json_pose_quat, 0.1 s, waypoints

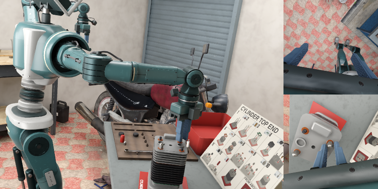R 294 -660 205, 0 0 -100, 100 9 0, 19. L 356 348 371, 0 0 -100, 0 -100 0, 110. Base. Camera -396 -1345 592, 57 78 -26, 82 -56 12
{"right": {"position": [0.294, -0.660, 0.205], "rotation": [0.000, 0.676, 0.737, 0.002], "gripper": 0.019}, "left": {"position": [0.356, 0.348, 0.371], "rotation": [0.000, 1.000, 0.001, 0.000], "gripper": 0.110}, "base": [0.000, 0.000, 0.000]}

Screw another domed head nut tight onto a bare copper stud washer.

{"right": {"position": [0.299, -0.659, 0.206], "rotation": [0.003, 0.386, 0.923, 0.000]}}
